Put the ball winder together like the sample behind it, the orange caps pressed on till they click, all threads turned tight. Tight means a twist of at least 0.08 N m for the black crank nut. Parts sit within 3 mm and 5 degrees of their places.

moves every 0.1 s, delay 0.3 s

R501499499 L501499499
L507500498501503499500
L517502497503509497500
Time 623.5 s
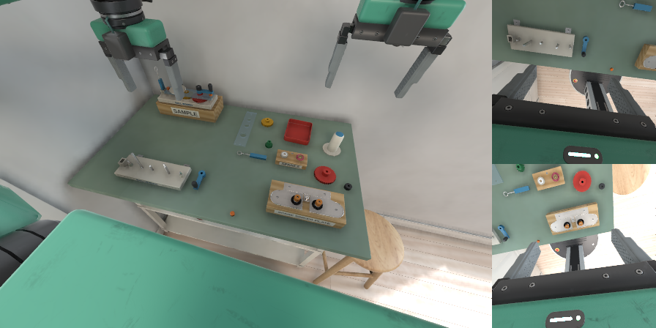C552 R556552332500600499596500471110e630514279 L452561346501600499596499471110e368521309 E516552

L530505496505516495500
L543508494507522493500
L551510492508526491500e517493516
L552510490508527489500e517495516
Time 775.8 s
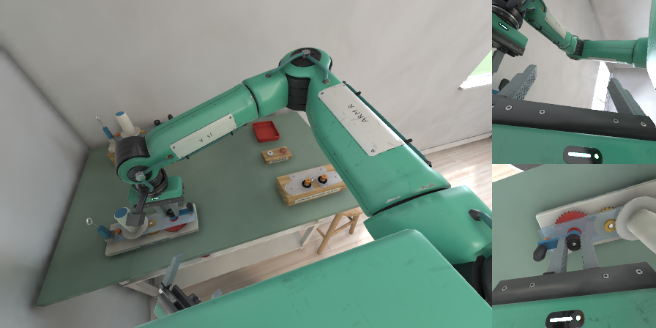C548 R450625314500600499401500490021e532546350 L476613275536429561580490440110e456633151 E483548

hold
hold
R500499500500501501510
hold
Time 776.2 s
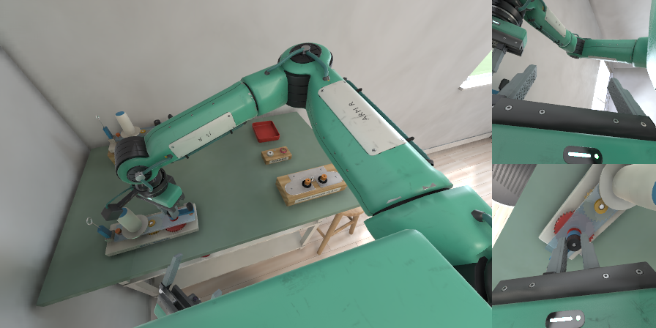C548 R450625314500600499408501538021e532545350 L476613275536429561580490440110e456633151 E483548

hold
hold
R501492499500500500503
R502479500
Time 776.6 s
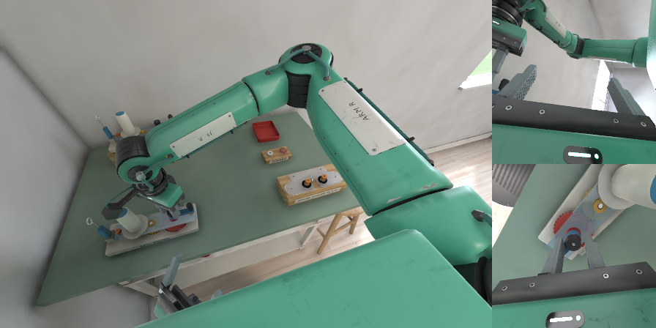C548 R450625314500600499408500539031e532545350 L476613275536429561580490440110e456633151 E483548

R503466503501500500519
R505457507
R506452512500500500526
R507451515
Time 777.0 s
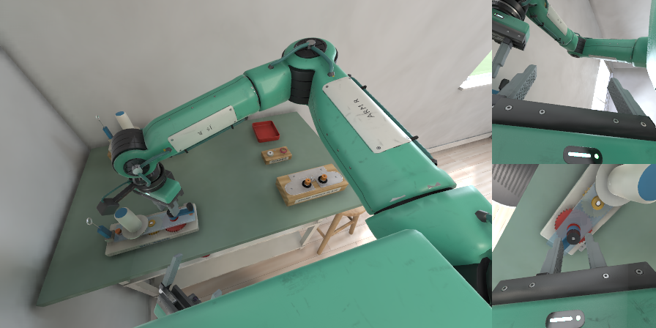C548 R450619315500600499408500539043e533543350 L476613275536429561580490440110e456633151 E483548

R508452515500500500528
R508454515
R506462512500500500511
R505475507
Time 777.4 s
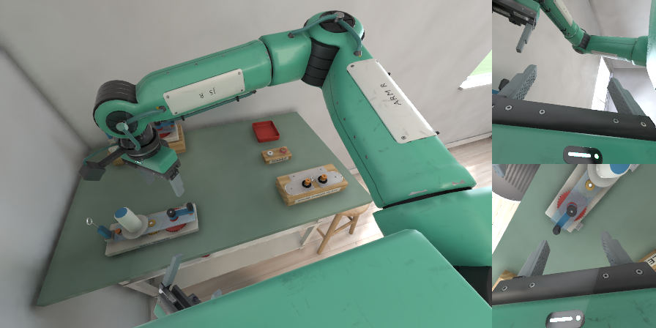C548 R452598320499600499408500539089e540533349 L476613275536429561580490440110e456633151 E483548

R503486504
hold
hold
hold
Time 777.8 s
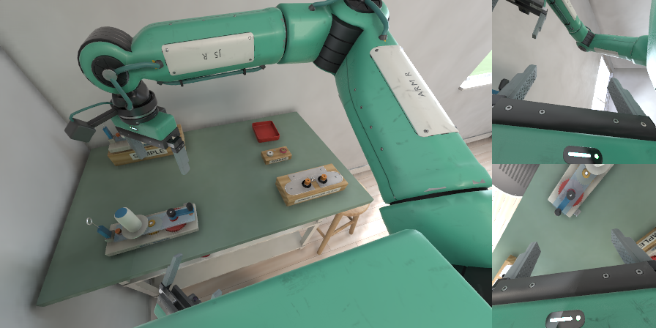C548 R455584325499600499408500539110e545526348 L476613275536429561580490440110e456633151 E483548

R500499499
hold
hold
hold
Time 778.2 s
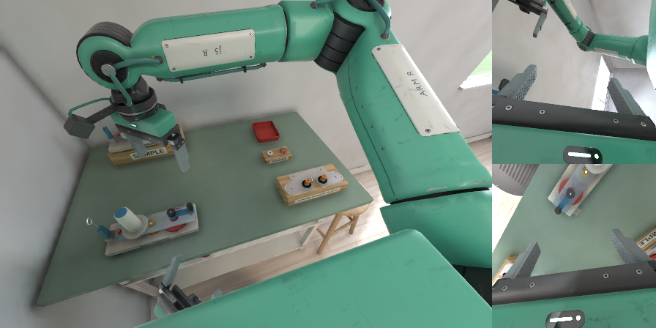C548 R455584326499600499408500539110e545526348 L476613275536429561580490440110e456633151 E483548

hold
hold
hold
hold
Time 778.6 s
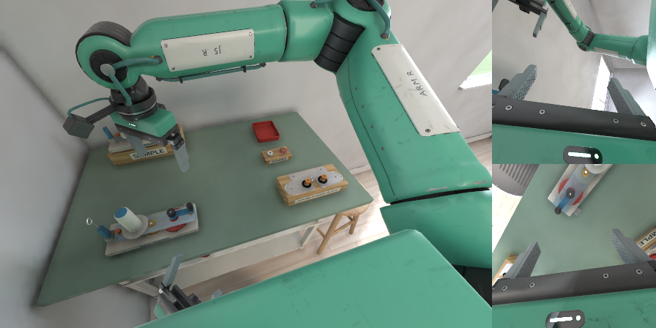C548 R455584326499600499408500539110e545525348 L476613275536429561580490440110e456633151 E483548

done
